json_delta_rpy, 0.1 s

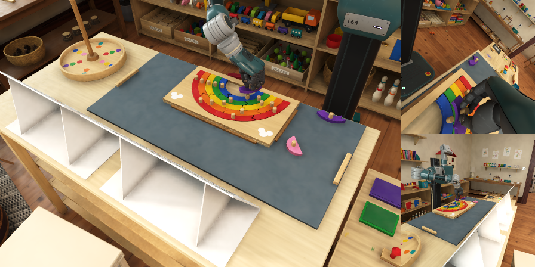R 411 -227 94, 0 0 -100, -23 97 0, 6, tips 15 35 125, 24 56 126, 6 56 125, -10 40 63, -21 39 57. Base. Camera 1189 148 780, -54 -42 -73, -56 83 -6

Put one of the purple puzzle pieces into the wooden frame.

{"arm": {"position": {"x": -7.0, "y": -6.5, "z": -6.2}, "rotation": {"roll": -0.1, "pitch": 0.1, "yaw": 1.1}, "grip": 0.00}}
